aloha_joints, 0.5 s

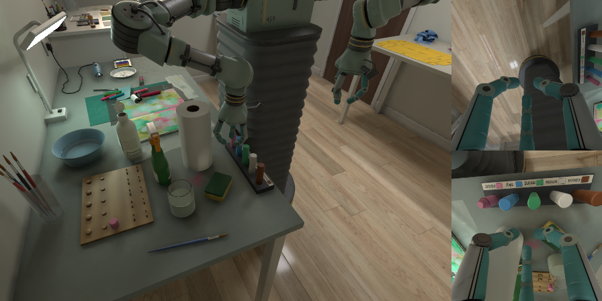R joints 84 59 -116 129 -134 85 -98, 327 -290 135, -8 -4 -100, 83 -55 -4, 29, tips 0 -23 146, 19 11 145, -19 11 146. L joints 99 20 -103 111 -114 93 -15, 428 43 271, -1 0 -100, 24 -97 0, 28, tips 0 22 147, 19 -11 147, -19 -11 146. Torso joints 456. Base. Camera 936 -566 648, -71 30 -64, 39 92 0
[1.721, 0.351, -1.805, 1.931, -1.981, 1.617, -0.255, 0.19, 0.000, 0.022, 0.147, 0.019, -0.011, 0.147, -0.019, -0.011, 0.146, 1.466, 1.037, -2.027, 2.247, -2.342, 1.482, -1.711, 0.20, 0.000, -0.023, 0.146, 0.019, 0.011, 0.145, -0.019, 0.011, 0.146, 0.456, 0.000, 0.000, 0.000]

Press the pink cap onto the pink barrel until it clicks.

[1.719, 0.352, -1.806, 1.931, -1.983, 1.615, -0.255, 0.20, 0.000, 0.022, 0.147, 0.020, -0.011, 0.146, -0.019, -0.011, 0.146, 1.583, 1.240, -2.036, 1.947, -2.221, 1.431, -1.938, 0.23, 0.000, -0.024, 0.147, 0.021, 0.012, 0.147, -0.021, 0.012, 0.147, 0.457, 0.000, 0.000, 0.000]
